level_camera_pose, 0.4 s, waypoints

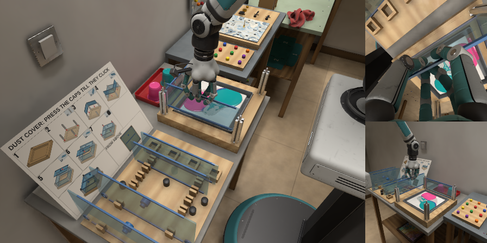R 60 603 671, -3 99 -10, 47 10 88, 1, tips 0 -9 147, 25 -9 147, 5 6 145, -6 6 146, -25 -9 147. Base. Camera 777, 0 73 68, 100 0 0
R515651418497599490547510588001t500500500i500500500m500500500r500500500l500500500 B500500500

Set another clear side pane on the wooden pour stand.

R515661418497600491548510587000t500507496i499508498m490488490r509490492l501508499
